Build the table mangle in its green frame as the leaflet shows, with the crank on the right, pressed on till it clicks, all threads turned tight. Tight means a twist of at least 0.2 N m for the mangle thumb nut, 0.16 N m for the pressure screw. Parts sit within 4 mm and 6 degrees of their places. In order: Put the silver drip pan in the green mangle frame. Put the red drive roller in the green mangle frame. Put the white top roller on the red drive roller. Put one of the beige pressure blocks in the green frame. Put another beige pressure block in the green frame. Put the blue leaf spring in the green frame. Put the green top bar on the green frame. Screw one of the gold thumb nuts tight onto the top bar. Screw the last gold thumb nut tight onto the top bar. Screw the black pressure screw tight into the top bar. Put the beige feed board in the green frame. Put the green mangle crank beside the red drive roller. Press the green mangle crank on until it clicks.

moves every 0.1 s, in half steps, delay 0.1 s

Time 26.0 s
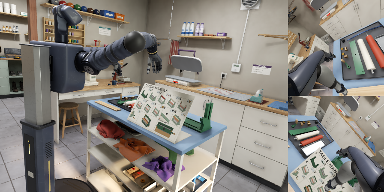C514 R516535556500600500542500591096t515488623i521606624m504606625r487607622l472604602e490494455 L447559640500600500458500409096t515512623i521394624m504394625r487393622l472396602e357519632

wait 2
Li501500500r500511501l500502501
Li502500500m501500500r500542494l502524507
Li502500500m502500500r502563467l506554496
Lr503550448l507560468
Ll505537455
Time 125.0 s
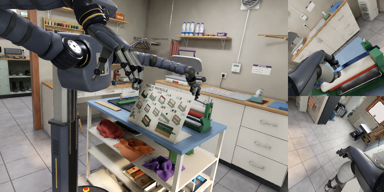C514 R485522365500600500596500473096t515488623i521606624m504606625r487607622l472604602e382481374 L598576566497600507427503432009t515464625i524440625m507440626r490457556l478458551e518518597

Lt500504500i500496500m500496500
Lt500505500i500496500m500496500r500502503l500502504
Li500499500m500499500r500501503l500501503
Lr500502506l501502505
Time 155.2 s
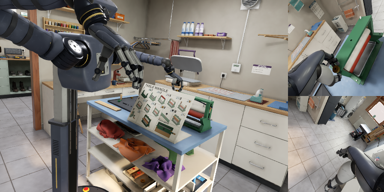C514 R485521365500600500596500474096t515488623i521606624m504606625r487607622l472604602e382481374 L570568586500600500402500479026t514472624i524432626m506430626r490460566l479461560e477513626

L513498544i500501500
L488500583
L468500565
L465500522t493494499
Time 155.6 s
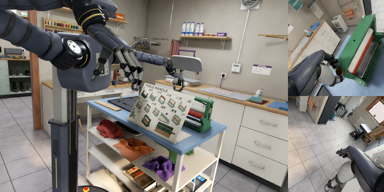C514 R485522364500600500596500473096t515488623i521606624m504606625r487607622l472604602e382481374 L571568594500600500402500479027t518476625i524434625m506434625r490460566l479461560e477513626

L485502454
L508500414t500499500
L511500423
L503500460i500505499
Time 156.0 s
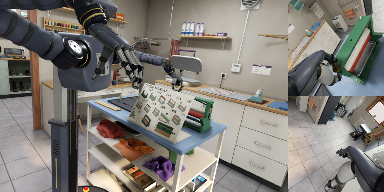C514 R486521365500600500596500474096t515488623i521606624m504606625r487607622l472604602e382481374 L569568586500600500402500479026t515472624i524432626m506428627r490460566l479461560e476513626

Li500501500m500506499
Lm500501500
L499500506
hold
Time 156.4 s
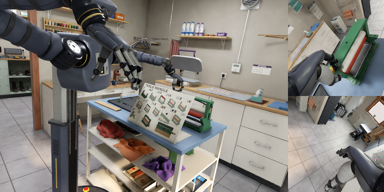C514 R485522365500600500596500473096t515488623i521606624m504606625r487607622l472604602e382481374 L569568583500600500402500480023t515472625i524434626m506434626r490460566l479461560e479513626

L512500503
L528500505
L525500529
L501500573
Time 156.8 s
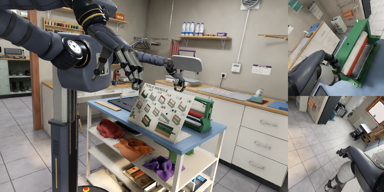C514 R485522365500600500596500473096t515488623i521606624m504606625r487607622l472604602e382481374 L573568585500600500402500480023t515472625i524434626m506434625r490460566l479461560e481514625

L477500576
L462500546t493496499
L472502485
L498502429
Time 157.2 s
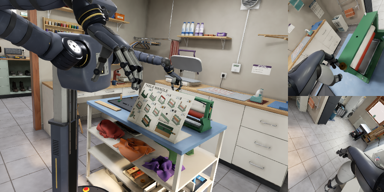C514 R485521365500600500596500474096t515488623i521606624m504606625r487607622l472604602e382481374 L568568596500600500402500479023t515473625i524434626m506434625r490460566l479461560e473512627

L524500418
L536500448i500508498
L525498509t501500500
L500498570
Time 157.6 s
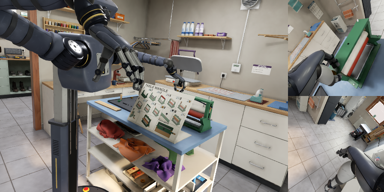C514 R486522364500600500596500474096t515488623i521606624m504606625r487607622l472604602e382481374 L573568585500600500402500480023t515472624i524435625m506434626r490460566l479461560e481514625

L474500580i500499501
L460502550t493497500
L474502485t495495499
L501502428t499499500
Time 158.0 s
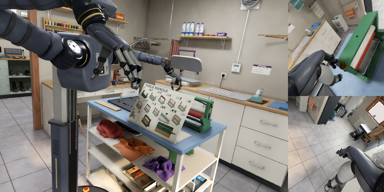C514 R485521365500600500596500473096t515488623i521606624m504606625r487607622l472604602e382481374 L567568596500600500402500479024t515473625i524434626m506434625r490460566l479461560e473512627

L526500416i500501499
L536500448i500508498
L525498511
L499498572i500501500
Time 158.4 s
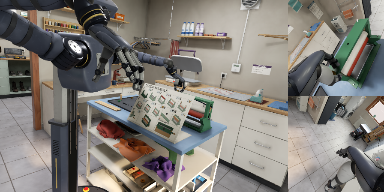C514 R486522364500600500596500473096t515488623i521606624m504606625r487607622l472604602e382481374 L573568584500600500402500480023t515472625i524434625m506434626r490460566l479461560e481514625

L474500580
Re498500500 L460502550t493497499i500499500e450494514
L474502485
L503498426
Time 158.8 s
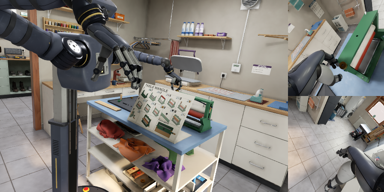C514 R485521365500600500596500474096t515488623i521606624m504606625r487607622l472604602e382481374 L567568596500600500402500479023t515473625i524434625m506434625r490460566l479461560e473512627

L524502418
L536502450i501508499
L525500511i500502500
L498498570
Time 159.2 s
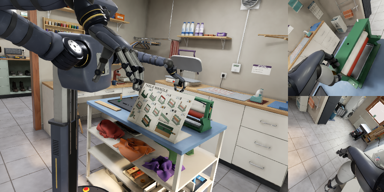C514 R486522364500600500596500474096t515488623i521606624m504606625r487607622l472604602e382481374 L573568584500600500402500480023t515472624i524434625m506434626r490460566l479461560e481513625

L474500580
L462500550
L474502485
L501502426
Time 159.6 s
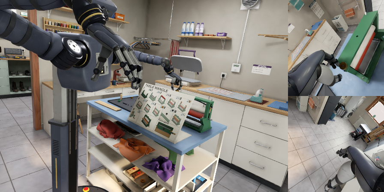C514 R485521365500600500596500474096t515488623i521606624m504606625r487607622l472604602e382481374 L568568596500600500402500479023t515473624i524434625m506434625r490460566l479461560e473512627

L524500418
L536500448i501508499
L525498509
L500498570i500501500
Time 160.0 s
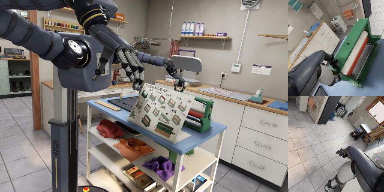C514 R486522364500600500596500474096t515488623i521606624m504606625r487607622l472604602e382481374 L573569585500600500402500480023t514472624i524434625m506434626r490460566l479461560e481513625

L474500580i500499500
L462500550i500499500
L470502498t496496499
L493500461t500499500
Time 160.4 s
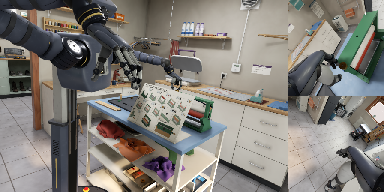C514 R485521365500600500596500473096t515488623i521606624m504606625r487607622l472604602e382481374 L567568596500600500402500479024t515473624i524434625m506434625r490460566l479461560e473512627

L511498455t501503500i500497500m500497500
L520500468t501503500
L516500488500498500500i500503499
L506498501500488500500
